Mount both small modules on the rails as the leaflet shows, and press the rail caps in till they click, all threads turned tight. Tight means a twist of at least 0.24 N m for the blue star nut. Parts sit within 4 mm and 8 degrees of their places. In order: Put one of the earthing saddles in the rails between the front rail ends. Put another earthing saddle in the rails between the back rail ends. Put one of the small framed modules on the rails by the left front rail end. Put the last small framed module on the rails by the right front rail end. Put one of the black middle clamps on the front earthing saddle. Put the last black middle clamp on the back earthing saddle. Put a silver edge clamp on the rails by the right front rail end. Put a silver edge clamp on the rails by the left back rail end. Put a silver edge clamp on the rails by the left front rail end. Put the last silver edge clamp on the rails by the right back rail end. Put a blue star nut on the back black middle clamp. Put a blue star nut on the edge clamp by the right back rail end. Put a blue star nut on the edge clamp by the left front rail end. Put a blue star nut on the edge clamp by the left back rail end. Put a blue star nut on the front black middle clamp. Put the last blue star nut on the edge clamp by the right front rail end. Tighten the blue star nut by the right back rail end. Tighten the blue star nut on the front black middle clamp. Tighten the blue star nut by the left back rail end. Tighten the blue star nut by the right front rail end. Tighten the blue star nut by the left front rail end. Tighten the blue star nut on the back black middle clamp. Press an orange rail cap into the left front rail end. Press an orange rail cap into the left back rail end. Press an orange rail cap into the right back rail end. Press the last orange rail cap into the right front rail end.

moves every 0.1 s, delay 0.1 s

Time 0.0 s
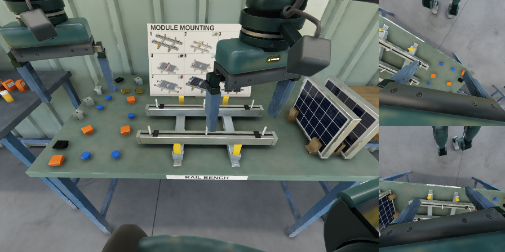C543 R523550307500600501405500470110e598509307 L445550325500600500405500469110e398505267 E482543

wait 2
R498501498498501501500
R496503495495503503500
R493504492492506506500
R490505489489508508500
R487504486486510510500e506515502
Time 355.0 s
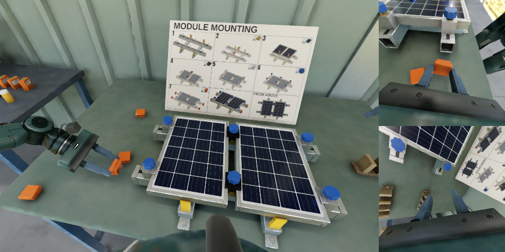C543 R602563319507585552455457578046e635541231 L445614325582556488478512403039e372549270 E508543

L524504489488497487500
L513503494494499493500
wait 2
L500500500
hold
L502500500
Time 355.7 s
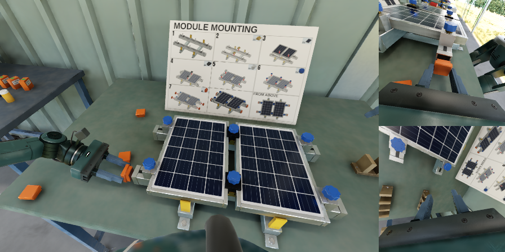C543 R602563319507585552455457578046e635541231 L454616321591539483482500402039e375555273 E508543

L504499499500499500500
L506498499
L505499499
L505500500
L505500499
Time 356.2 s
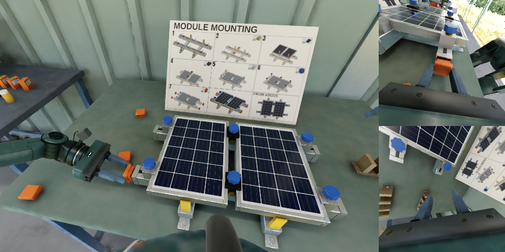C543 R602563319507585552455457578046e635541231 L456615321591539484483500402039e375555273 E508543

L506500499
L506500499
L506500499
L505500499
L505500499
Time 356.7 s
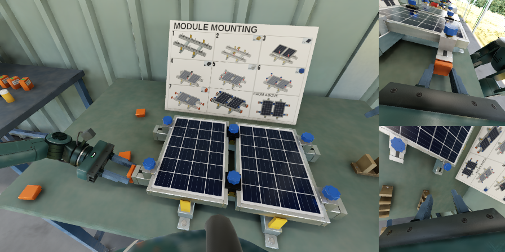C543 R602563319507585552455457578046e635541231 L458615320591539484483500402039e375555274 E508543

L506500499
L508500498
L510499498
L512499497
L514500497
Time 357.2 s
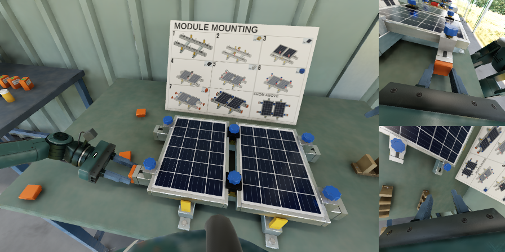C543 R602563319508585552455457578046e636541231 L460615320590540484482500402039e376556274 E508543

L516500497
L501500500500500500500
hold
hold
hold
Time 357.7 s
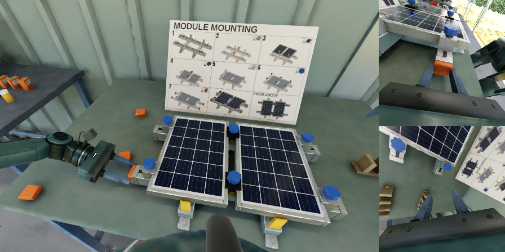C543 R601563319507585552455457578046e635541231 L459615320590540484483500402039e375556274 E508543

hold
hold
L500500500
L499500500
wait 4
L498500500500500499515
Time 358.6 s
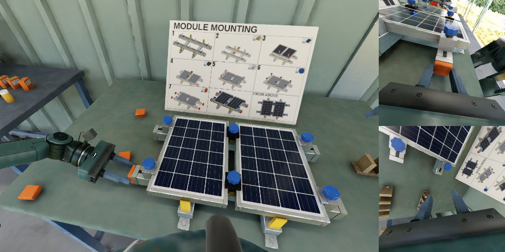C543 R602563319507585552455457578046e635541231 L459615320590540484483500402039e375556274 E508543

hold
L499499501
hold
hold
hold
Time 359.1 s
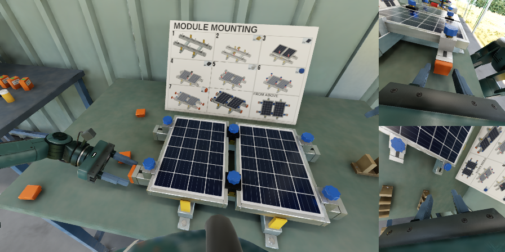C543 R602563319507585552455457578046e635541231 L459615321591539484483500402054e375556274 E508543

L491497503506501504500
L483494506513503509500
L481493508521506515500
L484495509527509519500
L487496511530512522500
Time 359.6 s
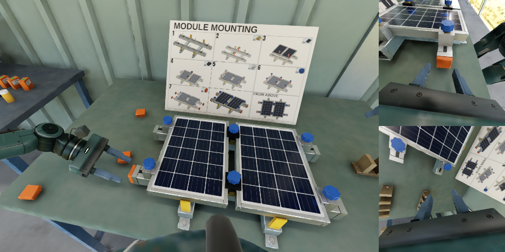C543 R602563319507585552455457578046e635541231 L453613323582556489475518405054e373552271 E508543

L489496512529513524506
L491495513528515525500
L492495514527516526500
L494496514525518527500
L495496514523519528500
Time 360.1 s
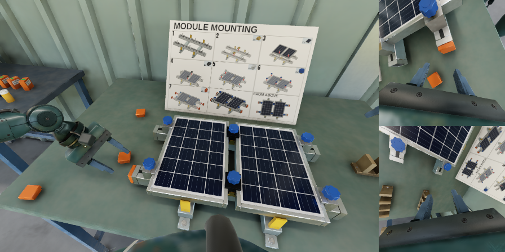C543 R602563319507585552455457578046e635541231 L448611329550586509439543433060e372547269 E508543

L495495515520519529500
L495495516518519529500e511501524
L496498518516519529500e514500528
L497501517514518528500e518505529
L498504513510514523500e516506524
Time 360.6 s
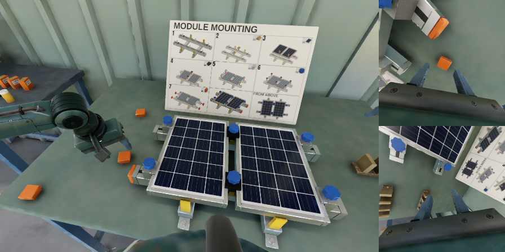C543 R602563319507585552455457578046e635541231 L446609337509595530406518472060e377547279 E508543

L498506509507509517500
L499504505504505509500
hold
hold
hold
hold
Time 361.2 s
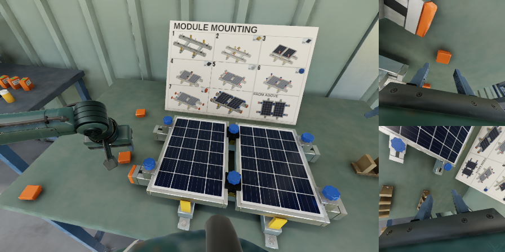C543 R602563319507585552455457578046e635541231 L445611340493592539401499485060e382550287 E508543

hold
L499501500
hold
L499501500
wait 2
L499512502499499500500
L499525504
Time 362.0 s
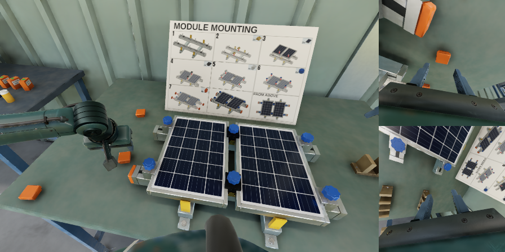C543 R602563319507585552455457578046e635541231 L445611340494592538401500484060e382550286 E508543

L500530505500499499500
L500525505
L499516503
L499507501
L500502500
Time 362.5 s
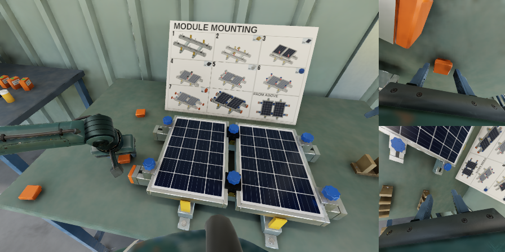C543 R602563319507585552455457578046e635541231 L444623343494592538401500483060e383554288 E508543

hold
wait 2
L500500500500500500460
L500500500500500500460
L500500500500500500460
L500500500500500500460
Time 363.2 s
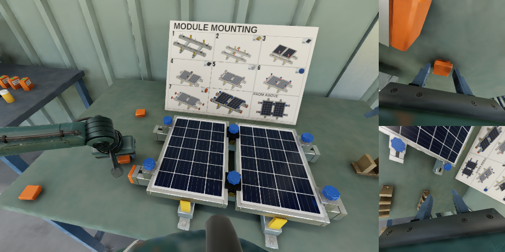C543 R602563319507585552455457578046e635541231 L444624343494592538401500483050e383554288 E508543

L500500500500500500460
hold
hold
hold
L502488502498498496500
L505478506496494491500
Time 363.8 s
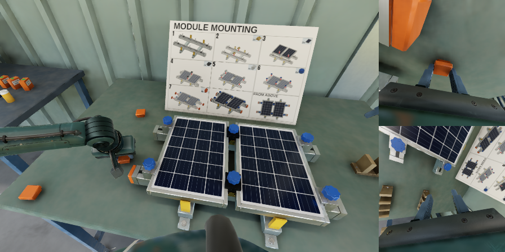C543 R602563319507585552455457578046e635541231 L444623343494592538401501483039e383554288 E508543

L507478511493488482500
L509486514489484474500
L510492517485481469500
L511495517482480469500e500501500
L511497516480480470500e504503505
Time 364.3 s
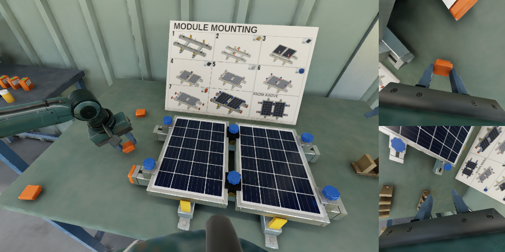C543 R602563319507585552455457578046e635541231 L449615349525594522416532456039e381552286 E508543

L511498516478481471500
L511499515476482472500
L511499515475483473500
L511499515473484474500
L512499515471486476500
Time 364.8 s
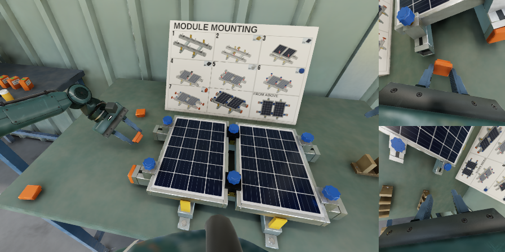C543 R602563319507585552455457578046e635541231 L454614358566575500457537418039e386557290 E508543

L513501516470488477500
L514503515471490479500
L513504512477492484500
L512505509484495490500
L507503505492498495500
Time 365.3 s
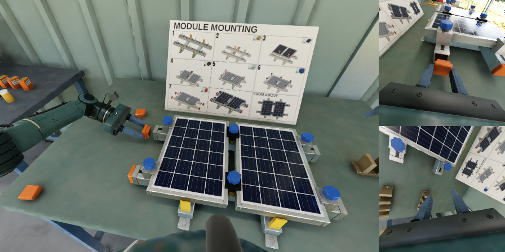C543 R602563319507585552455457578046e635541231 L461615365589542485481504402039e403568301 E508543

hold
L499500500
hold
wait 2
L501500500
L503500499
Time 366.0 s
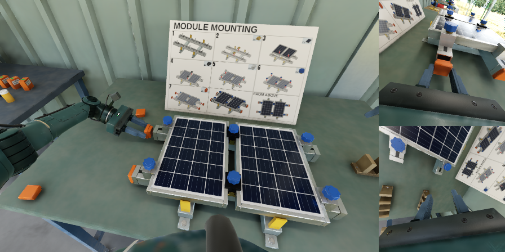C543 R602563319507585552455457578046e635541231 L462615366591539484482500402039e408570303 E508543

L505499499
L506499499499499500500
L506499499
L505500499
L505500499
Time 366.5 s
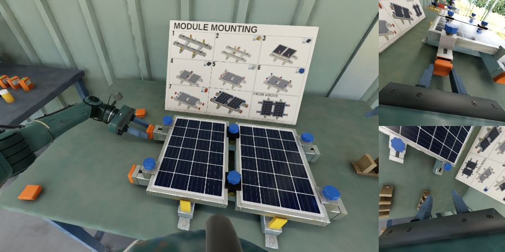C543 R602563319507585552455457578046e635541231 L464615365591539484483499401039e407570303 E508543

L506500499
L506500499
L505500499
L505500499
L506500499
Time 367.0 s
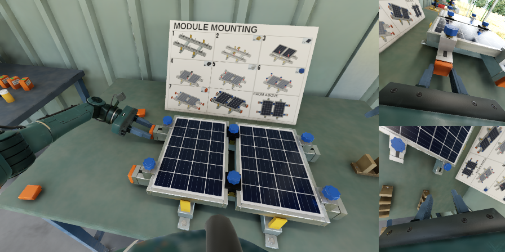C543 R602563319507585552455457578046e635541231 L467615365591539484483499401039e407571303 E508543

L508500499
L510500498
L512500498
L514500498500501499500
L516500497
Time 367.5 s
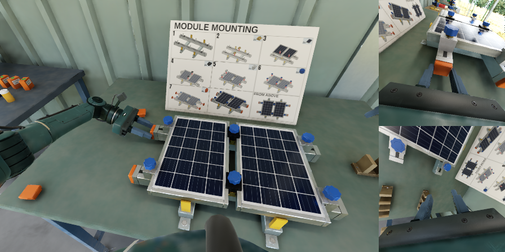C543 R602563319508585552455457578046e636541231 L468615365591539484483499401039e407571302 E508543

L517500497
L501500500500500500500
hold
hold
hold
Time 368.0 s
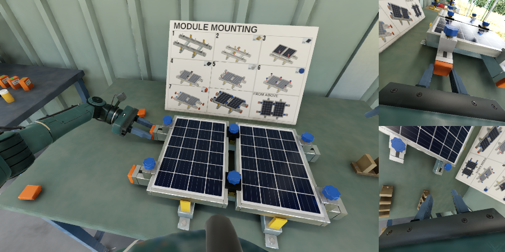C543 R601563319507585552455457578046e635541231 L467615365590540484483500401039e406571302 E508543

hold
hold
L501500500500501499500
L499500501
hold
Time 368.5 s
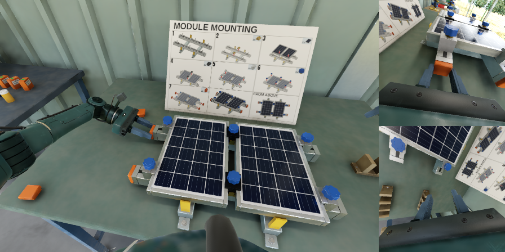C543 R602563319507585552455457578046e635541231 L467615365591539484483499401039e407571303 E508543

hold
hold
L500500500500500500500
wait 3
L500500500
hold
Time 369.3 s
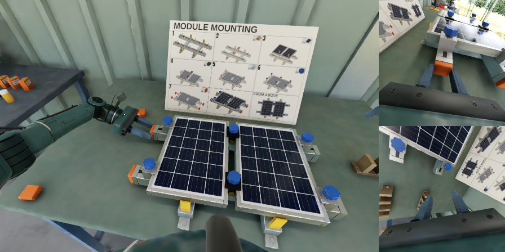C543 R602563319507585552455457578046e635541231 L467615365591539484483499401039e407571302 E508543

hold
hold
L500500500500500500515
L499500500
L498500500
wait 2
